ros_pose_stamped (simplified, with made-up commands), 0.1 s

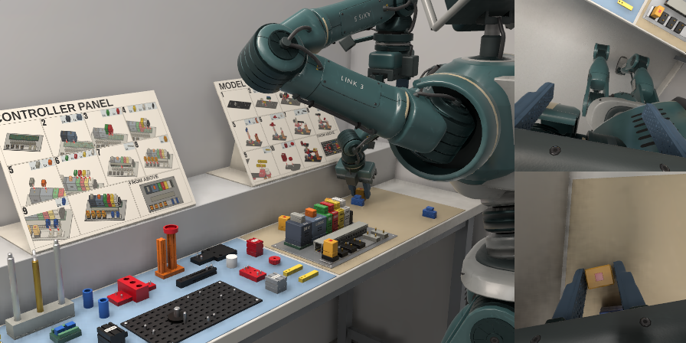R 469 -464 825, 2 -50 -86, -100 -3 0, 34. L 165 154 1195, 0 0 -100, 0 -100 0, 110. Base. Camera -240 1248 1416, 52 -81 -28, -84 -54 0
right_pose: {position: {x: 0.4695, y: -0.4639, z: 0.8254}, orientation: {x: 0.693, y: -0.672, z: 0.187, w: 0.181}}
right_gripper: {position: 0.0341}
left_pose: {position: {x: 0.1648, y: 0.1544, z: 1.1955}, orientation: {x: 1.000, y: 0.001, z: 0.000, w: 0.001}}
left_gripper: {position: 0.1100}
base: {forward: 0.0000, left: 0.0000, turn_left: 0.000}

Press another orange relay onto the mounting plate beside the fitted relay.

right_pose: {position: {x: 0.4695, y: -0.4638, z: 0.8258}, orientation: {x: 0.693, y: -0.672, z: 0.187, w: 0.181}}
right_gripper: {position: 0.0000}
